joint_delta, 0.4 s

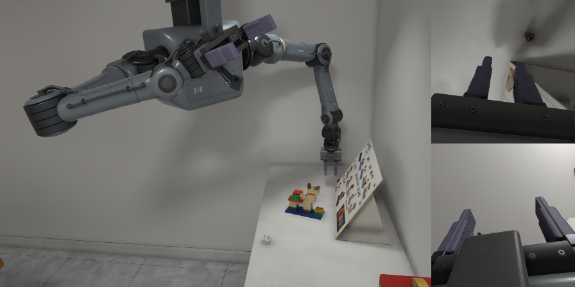R joints 69 68 -64 132 19 -60 85, 583 -264 808, 97 -3 23, 6 -93 -36, 94. L joints 26 83 -107 82 -11 0 38, 106 624 82, -3 3 -100, 80 60 0, 34. Torso joints 612. Base. Camera 1076 -701 848, -78 53 -34, 59 80 -10

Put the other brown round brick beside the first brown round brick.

R500501501500497500502500 L495408435289574642568500 B500500500
